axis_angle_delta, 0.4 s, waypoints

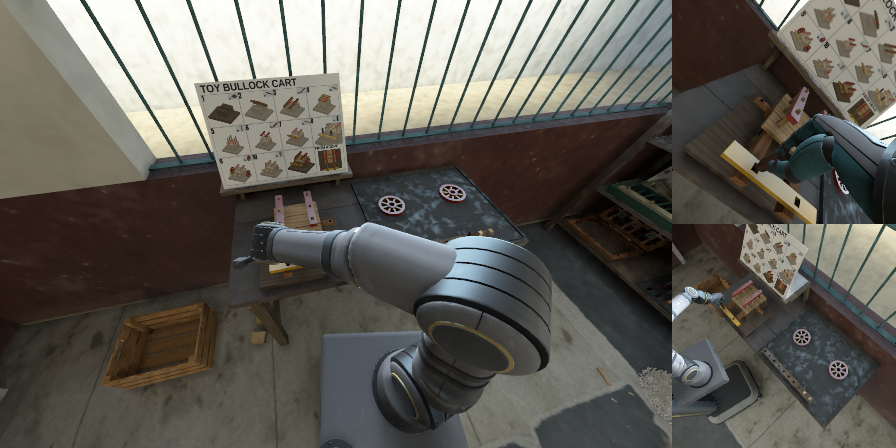R 353 286 938, 0 -2 -100, 99 12 -1, 2, tips 14 29 104, 14 48 106, 5 38 53. Base. Camera 16 157 1447, 65 -2 -76, -3 -100 0

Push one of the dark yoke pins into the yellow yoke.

position: 0.0 0.0 -1.2; rotation: -0.10 0.06 0.99 1.3; gripper: 0.0; thumb: 0.3 1.5 -0.5; index: 0.2 -1.4 -0.6; middle: 0.0 0.0 0.0
base: 0.0 0.0 0.0
